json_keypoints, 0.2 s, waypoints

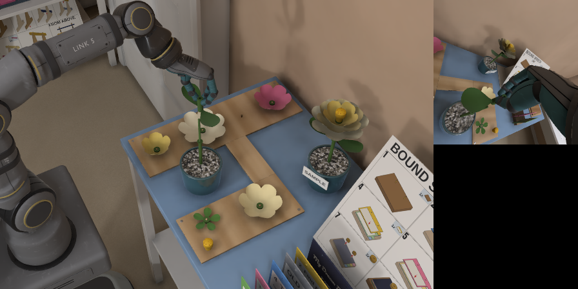R 454 -18 1058, 2 -6 -100, 77 -64 5, 3, tips 13 31 103, 17 46 104, 3 48 105. Camera 97 -735 1859, 31 56 -77, 87 -49 -1
{"arm": {"points": [451.2, -10.7, 1178.0, 444.8, -10.9, 1057.6, 462.3, -25.4, 1058.9], "thumb": [13.3, 31.5, 103.4], "index": [17.1, 45.5, 104.4], "middle": [2.9, 48.2, 104.8]}}

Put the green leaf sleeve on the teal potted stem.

{"arm": {"points": [445.8, -14.8, 1163.7, 439.7, -16.2, 1043.5, 455.0, -29.0, 1044.5], "thumb": [13.3, 39.5, 100.6], "index": [17.1, 41.0, 102.7], "middle": [3.6, 43.9, 102.8]}}
